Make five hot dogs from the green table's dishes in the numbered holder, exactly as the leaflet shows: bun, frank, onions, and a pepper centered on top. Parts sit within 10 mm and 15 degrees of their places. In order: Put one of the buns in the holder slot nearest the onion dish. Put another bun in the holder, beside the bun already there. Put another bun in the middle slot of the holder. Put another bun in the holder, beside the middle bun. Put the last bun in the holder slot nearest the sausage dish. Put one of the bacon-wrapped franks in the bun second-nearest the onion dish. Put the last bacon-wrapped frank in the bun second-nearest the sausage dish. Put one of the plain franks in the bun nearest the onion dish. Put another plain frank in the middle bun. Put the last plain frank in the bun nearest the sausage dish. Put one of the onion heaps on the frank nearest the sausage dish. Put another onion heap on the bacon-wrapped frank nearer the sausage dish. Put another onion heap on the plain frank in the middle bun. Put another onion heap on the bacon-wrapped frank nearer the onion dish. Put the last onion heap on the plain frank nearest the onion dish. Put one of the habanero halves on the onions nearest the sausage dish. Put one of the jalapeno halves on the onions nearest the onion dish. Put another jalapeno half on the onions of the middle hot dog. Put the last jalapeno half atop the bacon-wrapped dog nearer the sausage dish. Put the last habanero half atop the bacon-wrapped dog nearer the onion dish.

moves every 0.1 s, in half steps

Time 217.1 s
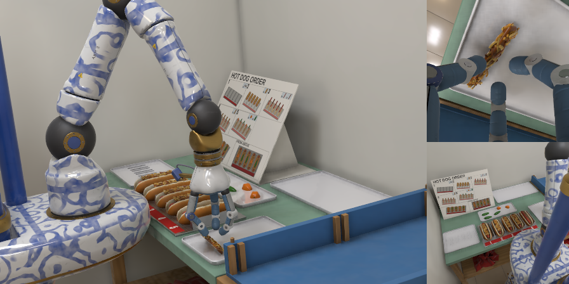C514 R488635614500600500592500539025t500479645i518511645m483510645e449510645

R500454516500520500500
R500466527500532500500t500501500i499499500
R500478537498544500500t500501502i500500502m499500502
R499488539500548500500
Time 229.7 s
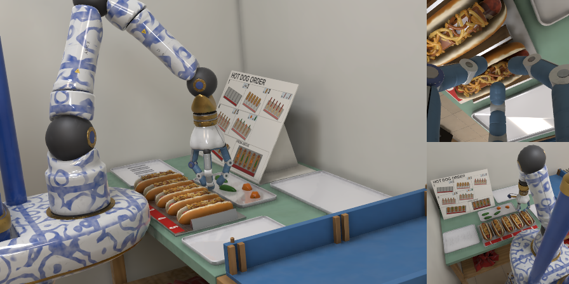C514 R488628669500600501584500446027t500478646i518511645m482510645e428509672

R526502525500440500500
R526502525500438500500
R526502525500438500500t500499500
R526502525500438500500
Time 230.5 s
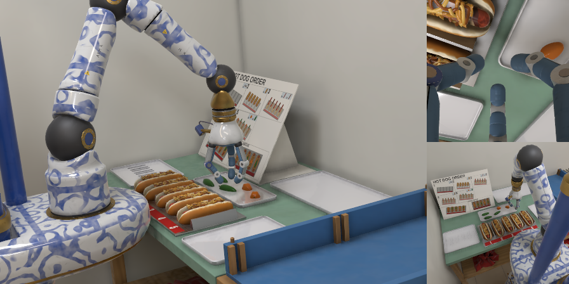C514 R499628680500600500594500535033t500476647i521512647m479512647e437512673

R526502525500438498500e518512508
R527502527500440498500
R526502525500440500500
R526502525500438500500
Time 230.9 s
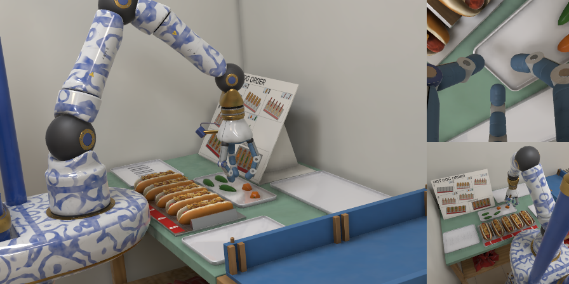C514 R504629685500600500572500569033t500476647i521512647m479512647e442515674

R524502525502438500500
R524502525500438500500
R526500525500440500500
R524500523500446500500
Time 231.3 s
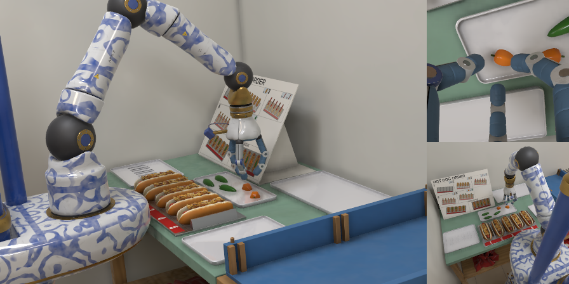C514 R509629691500600500533500594033t500476647i521512647m479512647e447517674

R519502518500454500500
R513502513502468500500
R508500508502480500500e503504503
hold
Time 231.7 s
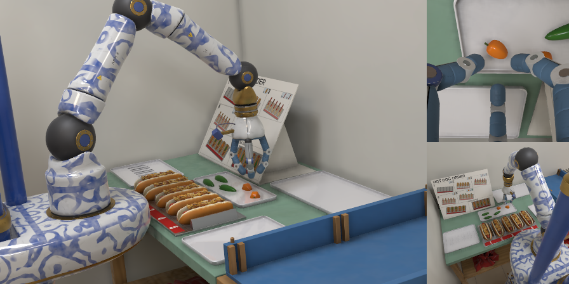C514 R513630694500600501507499600033t500476647i521512647m479512647e450519674

hold
R500500500500500500500
hold
R500502500
R502508500
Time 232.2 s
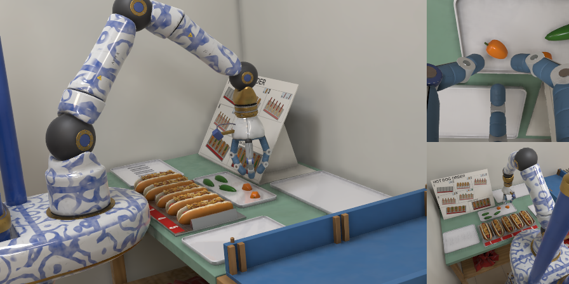C514 R513630694500600501507499600033t500476647i521512647m479512647e450519675

R502518500
R502532502500498498500
R504544501
R504548501
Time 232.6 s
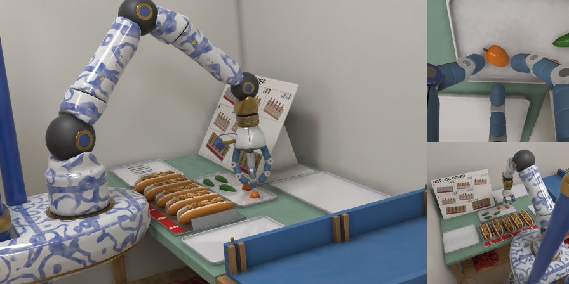C514 R513638694500600500506500600033t500476647i521512647m479512647e453522677

R504544501498500500500
R502536500
R500526500
R500514500
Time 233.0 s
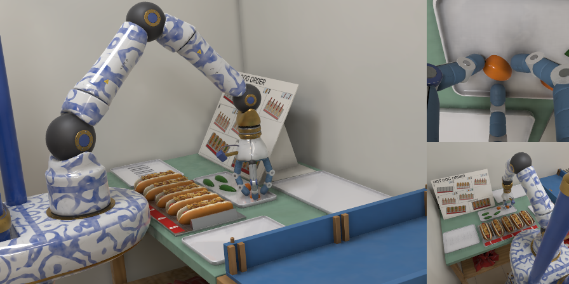C514 R514645695500600499506501600033t500476647i521512646m479512646e456526679

R500508500
hold
Ri501501501
hold
Rm500500501
Ri501502501
R500504500
R500502498t500503500i499500501m502499501
Rt500505500i496499501m504498500
Rt500505500i496498500m505497500
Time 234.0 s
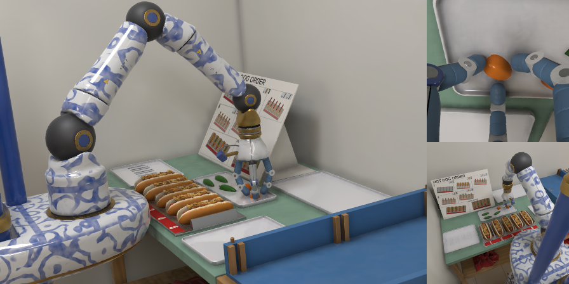C514 R514644695500600500506500600030t500478647i521512647m480512647e456526679

Rt500505500i495498500m505497500
R500502500500500500500t500505500i495497500m505497500
R500502500t500505500m504497500
Rt500503500i496497500m505497500
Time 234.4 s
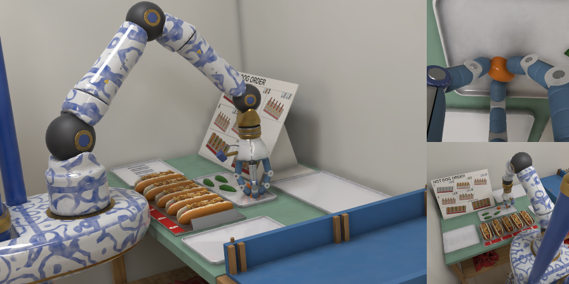C514 R514644695500600500506500600019t500483647i516509647m485509647e456526678

Rt500503498i496497498m505497498
Rt500506497i493496496m507496496
hold
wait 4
R500498500
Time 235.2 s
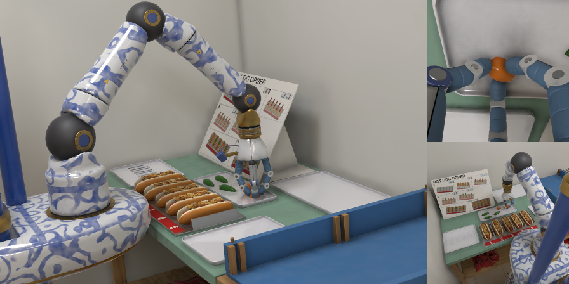C514 R514644695501600500506500600018t500484647i516509646m486509647e457526679

R500494500
R498484500500506500500
R497474503500516502500
R496472509500526502500
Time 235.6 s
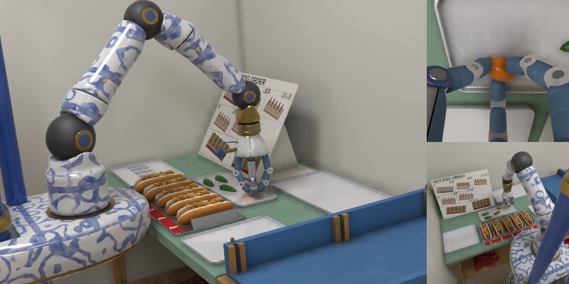C514 R513641695500600500511500599018t500484647i516509646m486509647e455525678

R495474515500534500500
R491484523500542498500
R487492525500548500500
R483492526500548500500e475504526
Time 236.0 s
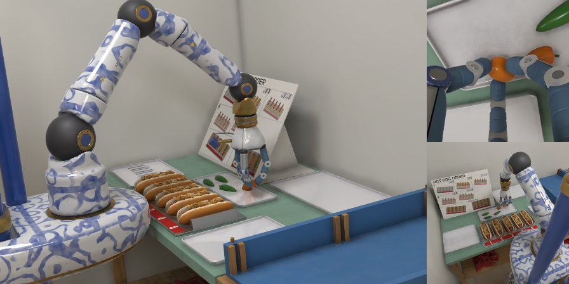C514 R512638699500600500541500591018t500484647i516509646m486509647e451524681

R480486527500542500500
R471474527500534500500
R463464525500526500500
R449460526500518500500
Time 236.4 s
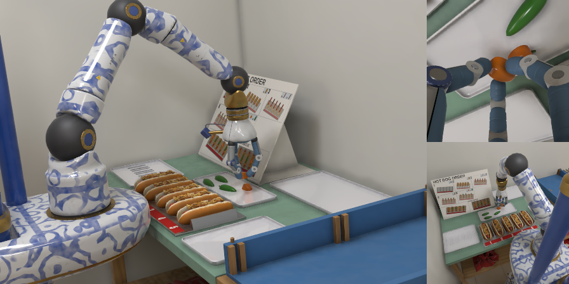C514 R506633705500600500563500577018t500484647i516509646m486509647e443522684

R434462527500514500500
R423472532500512500500
R416482536500512500500
R410490537500514500500
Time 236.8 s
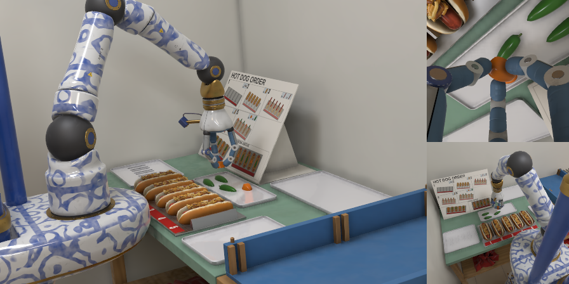C514 R489626712500600500571500571018t500484647i516509646m486509647e431515682

R410492537500516500500
R408492537498516502500
R408492539498514502500e448488497
R408494539500514500500e448490496
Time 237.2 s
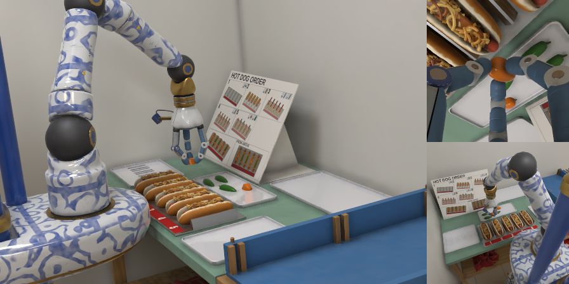C514 R470625720500600499579500562018t500484647i516509646m486509647e419512680

R408494537500514500500e453492492
R417494533500512502500e461494492
R431494528500512502500
R452496521
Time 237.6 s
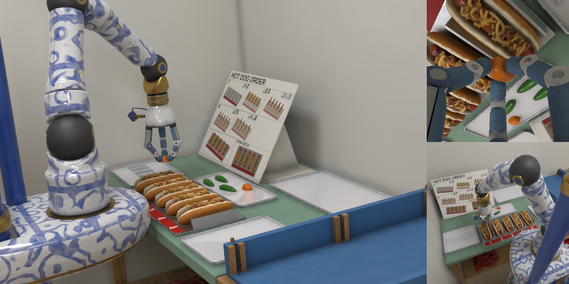C514 R452623727500600499584500554018t500484647i516509646m486509647e410510679

R470498513500504500500
R487498505
R496500501500502502500
R500500500
